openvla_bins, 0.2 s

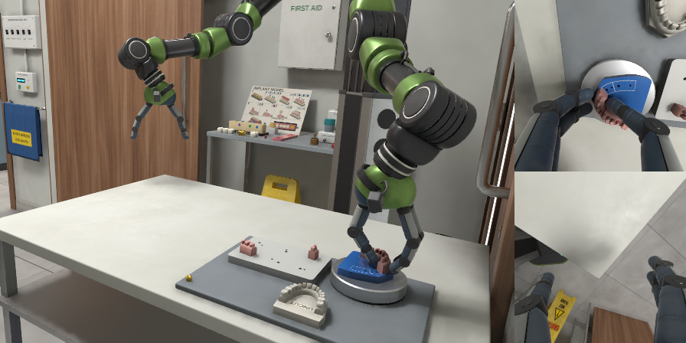R -288 -111 1188, -6 97 23, -97 0 -22, 126, tips 0 -75 146, 12 74 147, -12 74 147. L 201 138 634, 6 98 19, -85 -5 53, 19, tips 0 18 145, 12 -18 147, -12 -18 147. Base. Camera 334, 6 -97 -23

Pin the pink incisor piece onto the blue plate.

128 128 128 128 128 128 255 128 128 128 128 128 128 128 128 128 128 126 128 128 128 128 50 128 129 128 128 128 128 128 128 128 128 128 128
